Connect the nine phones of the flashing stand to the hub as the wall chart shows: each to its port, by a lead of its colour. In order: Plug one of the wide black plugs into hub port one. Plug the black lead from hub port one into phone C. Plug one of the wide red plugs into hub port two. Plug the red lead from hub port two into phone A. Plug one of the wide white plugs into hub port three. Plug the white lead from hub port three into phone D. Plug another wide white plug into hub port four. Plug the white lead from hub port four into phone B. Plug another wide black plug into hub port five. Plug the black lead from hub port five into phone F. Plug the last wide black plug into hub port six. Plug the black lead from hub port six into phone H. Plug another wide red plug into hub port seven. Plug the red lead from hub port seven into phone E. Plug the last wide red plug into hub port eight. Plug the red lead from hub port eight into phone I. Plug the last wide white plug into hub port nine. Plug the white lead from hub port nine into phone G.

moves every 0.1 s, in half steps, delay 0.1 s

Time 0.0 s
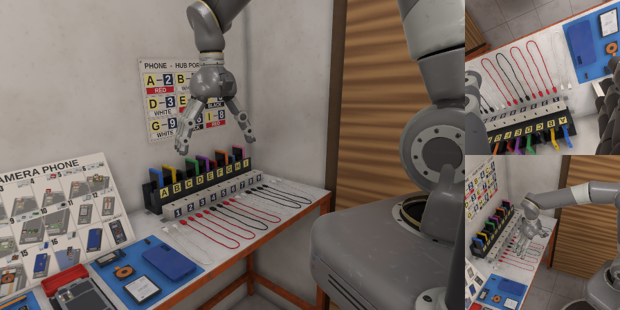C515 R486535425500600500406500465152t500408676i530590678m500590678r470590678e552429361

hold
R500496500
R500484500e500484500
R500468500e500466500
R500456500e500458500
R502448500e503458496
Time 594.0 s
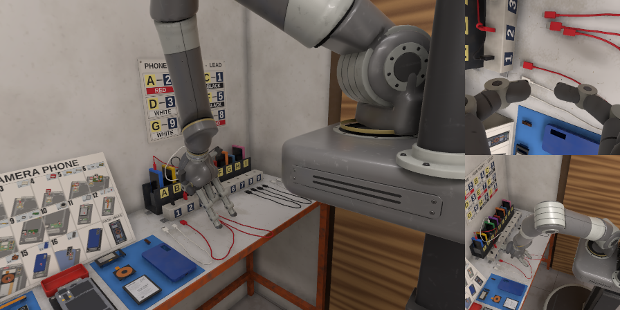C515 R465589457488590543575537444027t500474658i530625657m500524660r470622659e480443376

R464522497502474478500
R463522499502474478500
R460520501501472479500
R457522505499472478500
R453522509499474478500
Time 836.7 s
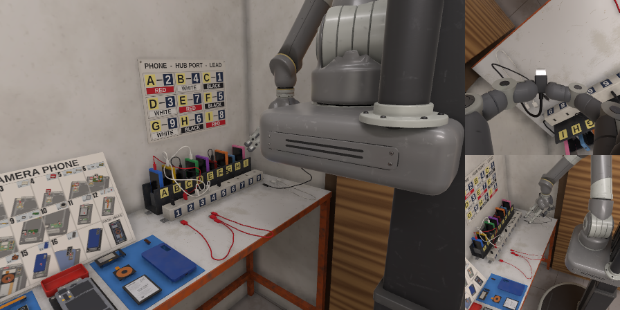C515 R542561494500600505400500491008t500482658i530625656m500514660r470626656e579414442

hold
hold
hold
hold
Re480492498
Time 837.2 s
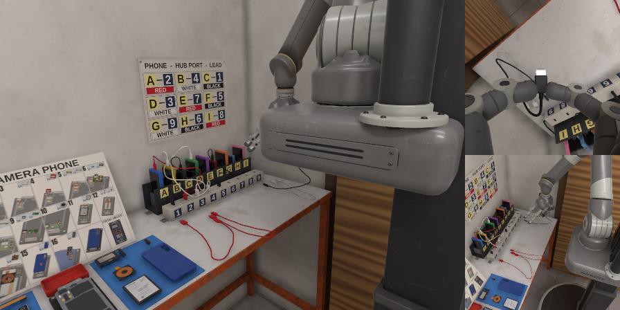C515 R542561494500600505400500491008t500482658i530625656m500514660r470626656e579414442

Re464486497
Re463486496
Re464488497
Re464488497
R500500500e466490498
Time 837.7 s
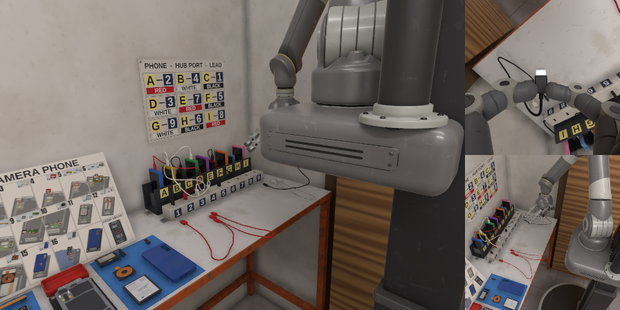C515 R542561494500600505400500491008t500482658i530625656m500514660r470626656e571411442

R504506498e478496501
R510516495502502501500e492504505
R521530489502506501500
R530544485503508499500
R536556482503510499500
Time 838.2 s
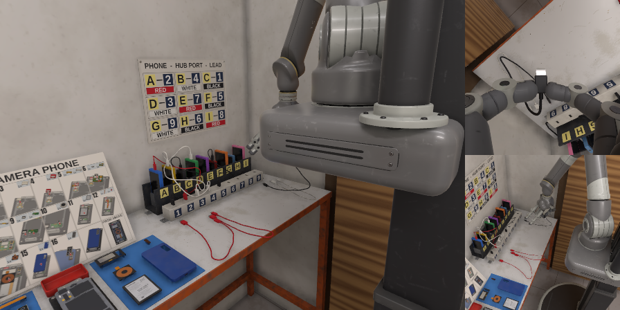C515 R544564493499600506400500493008t500482658i530625656m500514660r470626656e567411443

R543566479504512500500
R548570478507512500500
R544572477508512498500
R537572480510510499500
R533570485513508498500
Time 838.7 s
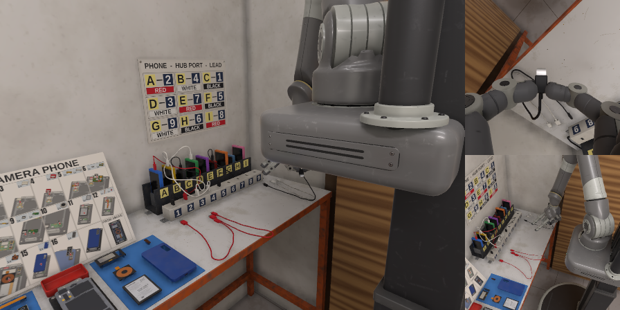C515 R556583488500599510400500505008t500482658i530625656m500513660r470626655e561420453

R531570488515508498500e404568552
R528572491520508498500e414584553
R528568491522502499500e436590548
R524560491521494501500e468586541
R517548491519486504500
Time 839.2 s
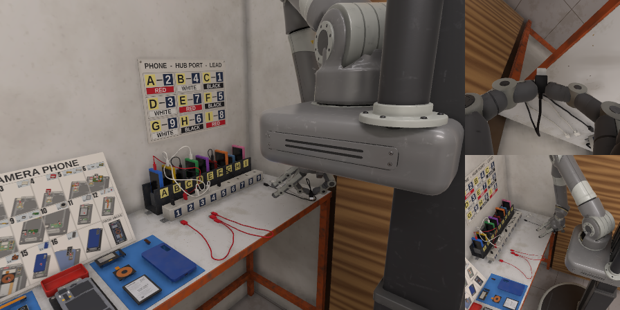C515 R564603485501597524401498511008t500482658i530625656m500513660r470626655e542439467

R510536495518480509500
R507530497517474510500
R505526496517472510500
R503524495517472510500
R503522495519470511500
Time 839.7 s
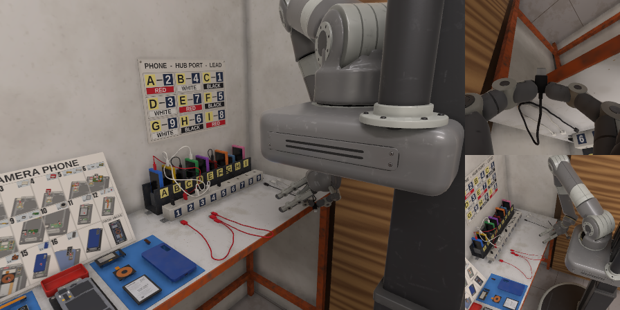C515 R567613484488591538401491490008t500482658i530625656m500513660r470626655e549456475

R505522496519470511500
R505524496520472510500
R505524496523472509500
R505524496523474509500
R505524496523474509500
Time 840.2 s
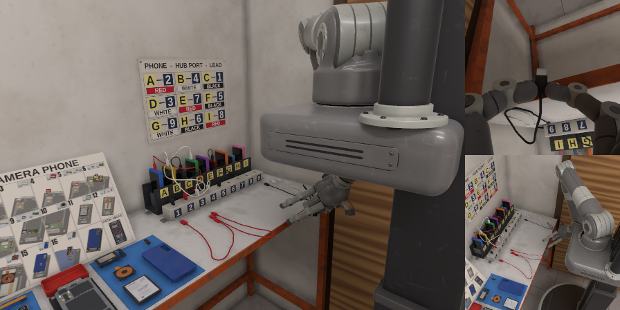C515 R568620483467581548409487461008t500482658i530625656m500513660r470626655e565472478

R503524495524474510500
R503526495523476509500
R502530497522480506500
R500538500520484505500
R499548502514488504500
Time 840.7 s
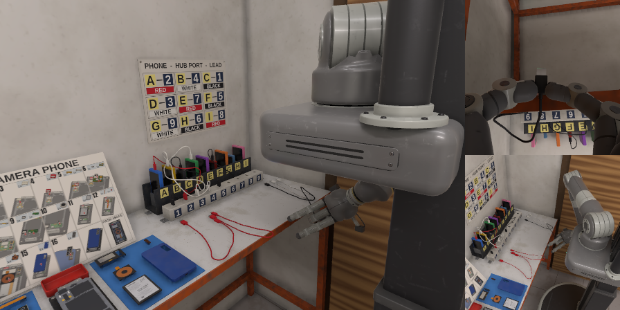C515 R568627482450567555422491438008t500482658i530625656m500513660r470626655e579490476

R498560503508494502500
R495568504503498502500
R494572506
R494574506
R494570506
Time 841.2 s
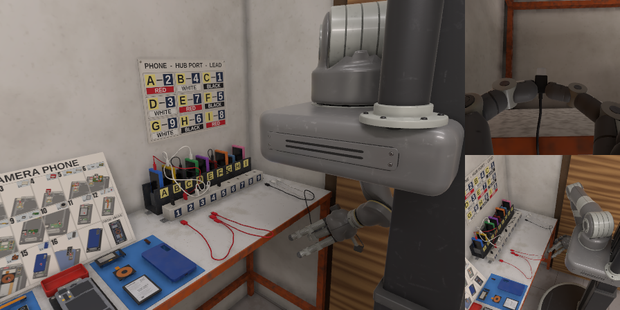C515 R567644483444561556426494433008t500482658i530625656m500513660r470626655e583509471

R495560504
R496544502
R497530501
R499516502
hold
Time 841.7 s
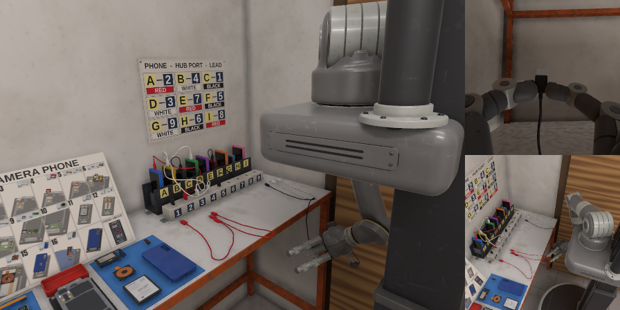C515 R566659484444561556426494433008t500482658i530625656m500513660r470626655e582523467

hold
hold
hold
hold
hold
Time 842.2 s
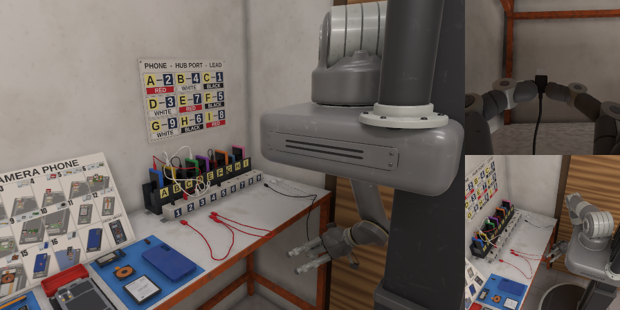C515 R565659484445562556426494433008t500482658i530625656m500513660r470626655e582523467

R500506500e497508501
R500522500e497522501
R498536499e500536500
R500538500e500540500
R500532500e500534500
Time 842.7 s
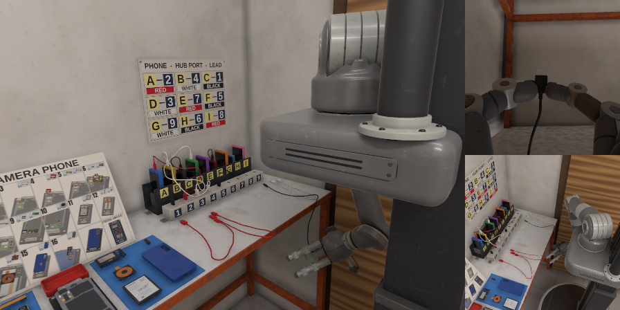C515 R565664484445562556426494433008t500482658i530625656m500513660r470626655e581528467

R500518500e500520500
hold
hold
hold
hold
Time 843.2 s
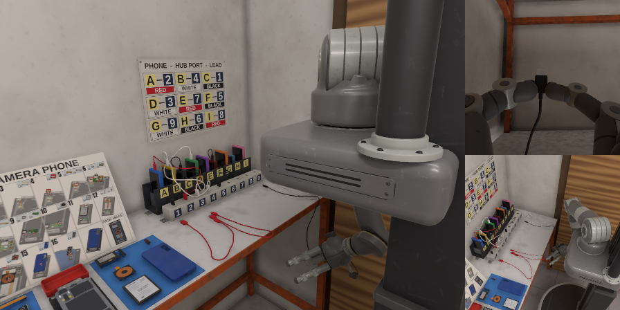C515 R565668484445561556426494433008t500482658i530625656m500513660r470626655e581532467

hold
hold
hold
hold
hold
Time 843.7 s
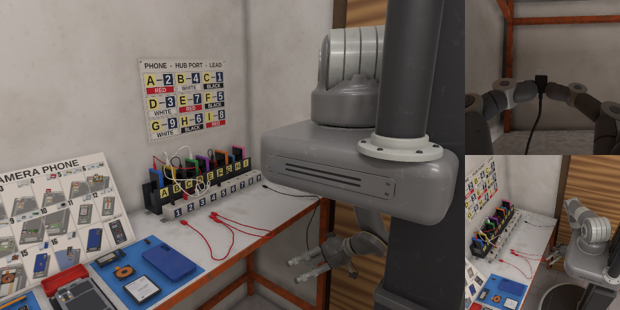C515 R565669484445562556426494433008t500482658i530625656m500513660r470626655e581532467

hold
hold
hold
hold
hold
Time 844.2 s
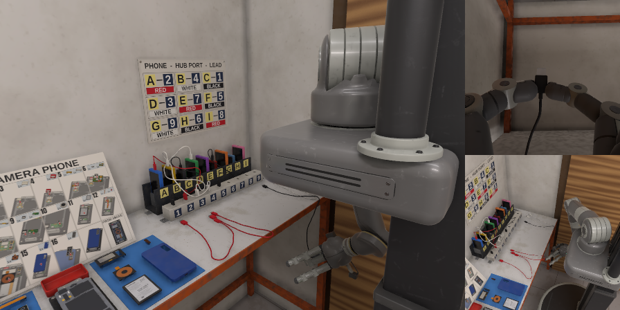C515 R565669484445562556426494433008t500482658i530625656m500513660r470626655e581532467

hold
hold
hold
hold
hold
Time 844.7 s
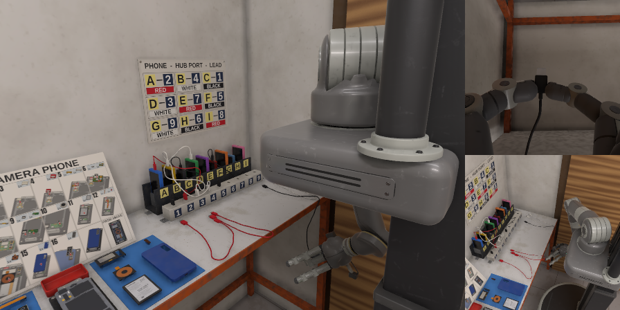C515 R565669484445562556426494433008t500482658i530625656m500513660r470626655e581532467

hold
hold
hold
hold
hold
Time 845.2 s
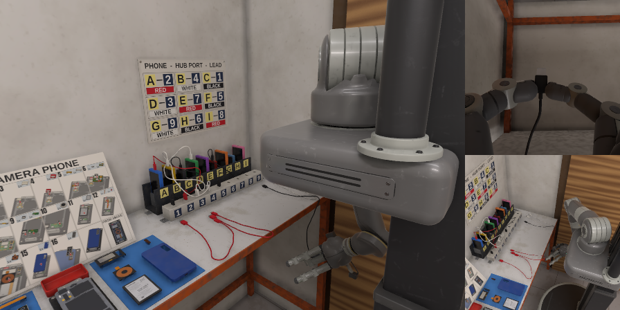C515 R565669484445562556426494433008t500482658i530625656m500513660r470626655e581532467

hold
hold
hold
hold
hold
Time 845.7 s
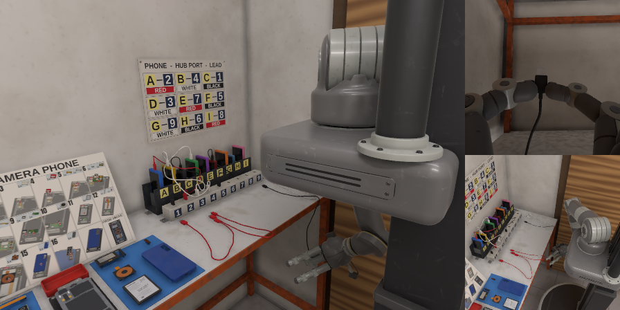C515 R565669484445562556426494433008t500482658i530625656m500513660r470626655e581532467

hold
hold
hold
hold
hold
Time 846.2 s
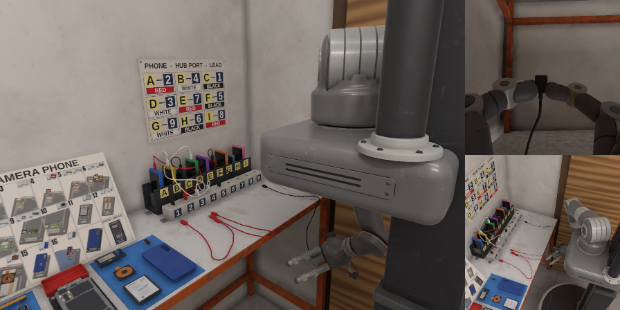C515 R565669484445562556426494433008t500482658i530625656m500513660r470626655e581532467

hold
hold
R500506500e500506500
R500518500e500518500
R500526500e500526500
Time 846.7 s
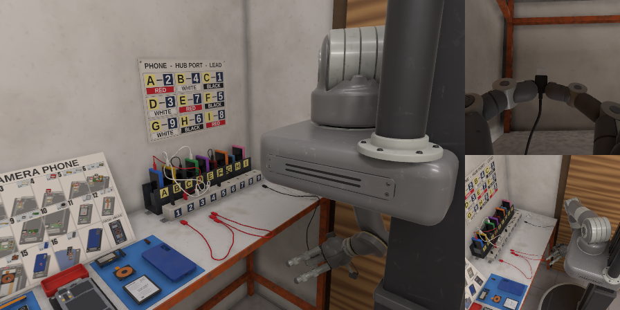C515 R565669484445562556426494433008t500482658i530625656m500513660r470626655e581533467

R500522500e502524501
R500510500
hold
R500500500
hold
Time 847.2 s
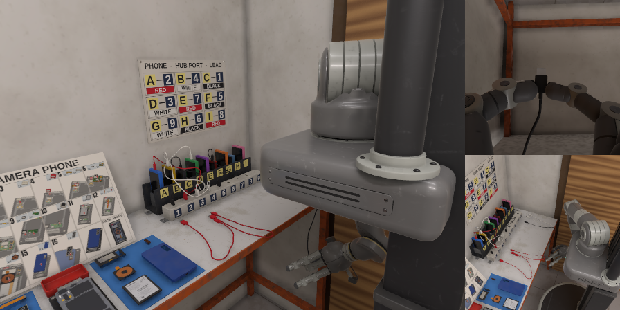C515 R565673484445562556426494433008t500482658i530625656m500513660r470626655e581537467

hold
hold
hold
hold
R506500506
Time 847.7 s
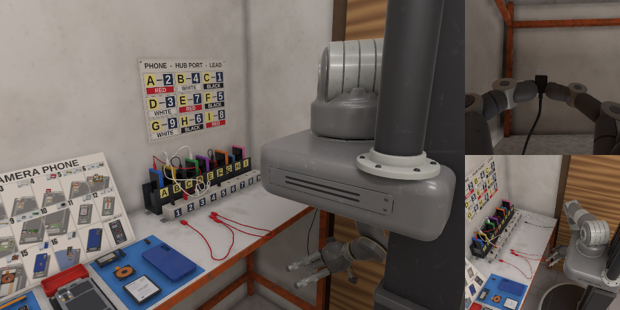C515 R565674484445562556426494433008t500482658i530625656m500513660r470626655e581537467

R513498513
R524498522
R529498529
R532496533
R533496531
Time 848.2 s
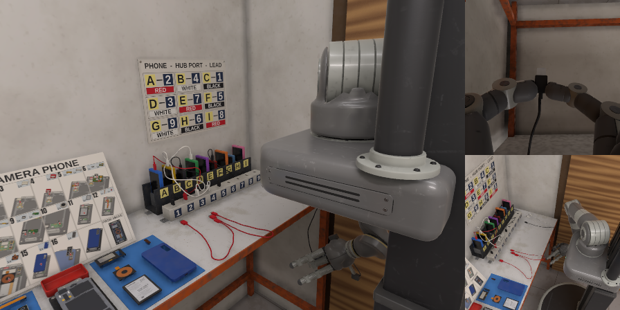C515 R570673489445561556426494433008t500482658i530625656m500513660r470626655e583537467

R533496531
R531496530
R525498524
R516498516
R508500507
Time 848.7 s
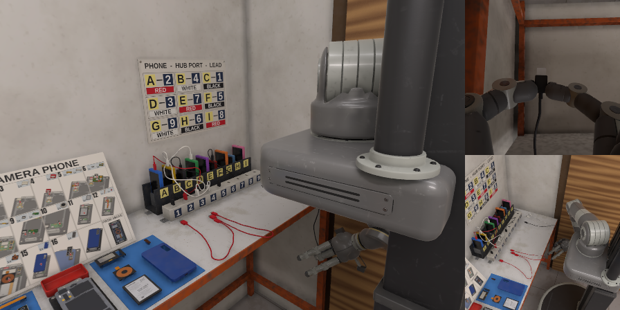C515 R579672497444561556426494433008t500482658i530625656m500513660r470626655e585537466

R503500502
hold
hold
hold
Rm500492496
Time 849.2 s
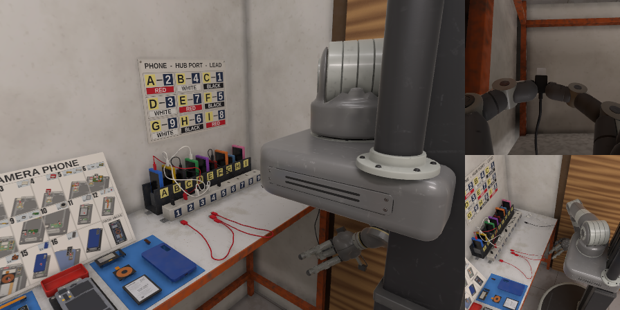C515 R580672498445562556426494433008t500482658i530625656m500513660r470626655e585537466

Rt500502499i500501499m500496498
Rt500499500i500501500m500501500
Rt500498500m500502500
Rt500496500m500504500
Rt500493500m500508500
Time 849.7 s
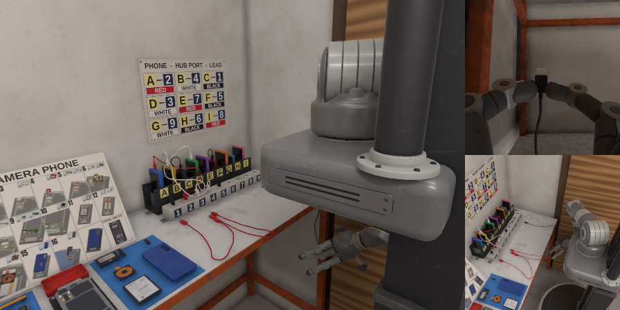C515 R580672498445562556426494433009t500481658i530625657m500514660r470626655e585537466

Rt500490500i500500501m500512500r500499501
hold
Rm500507500
Rr500499501
Rt500499500
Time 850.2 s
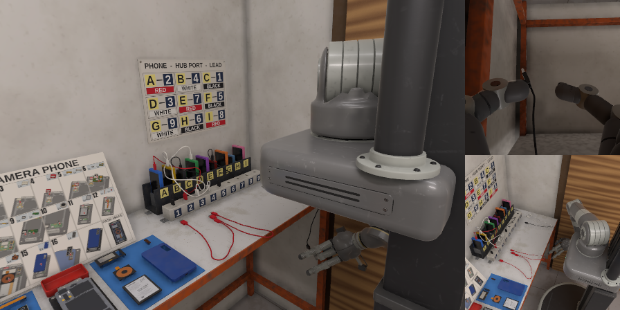C515 R580672498445562556426494433031t500472658i530624658m500526660r470626656e585537466

Ri500502498
hold
hold
hold
hold
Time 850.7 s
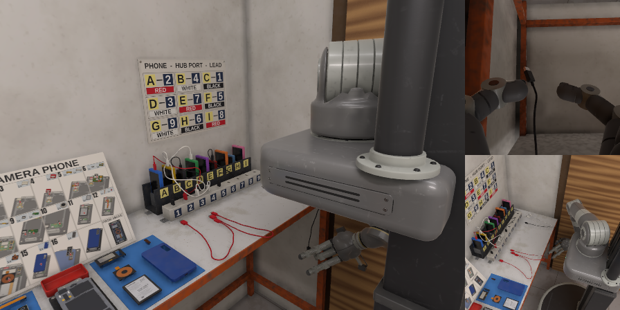C515 R580672498445562556426494433033t500470658i530623659m500527660r470625657e585537466

Ri500503497
hold
hold
hold
hold
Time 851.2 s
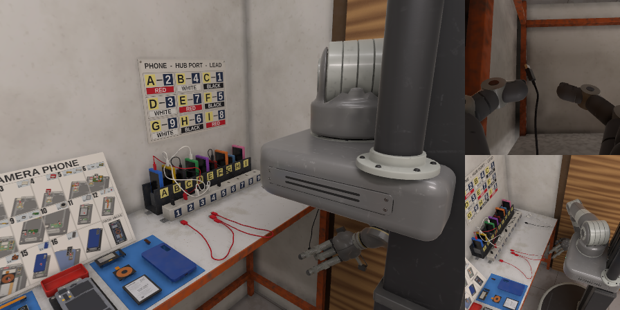C515 R580672498445562556426494433033t500470658i530622659m500527660r470625657e585537466

hold
hold
hold
hold
hold
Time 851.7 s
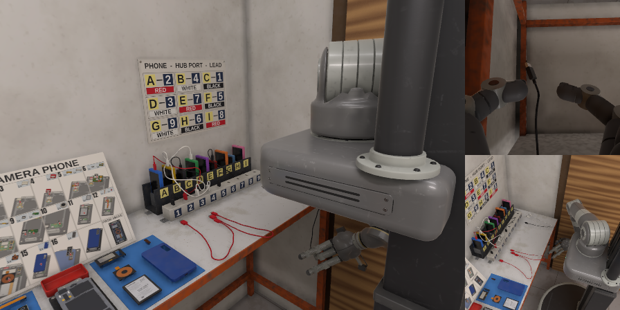C515 R580672498445562556426494433033t500470658i530622659m500527660r470625657e585537466

hold
hold
hold
hold
hold
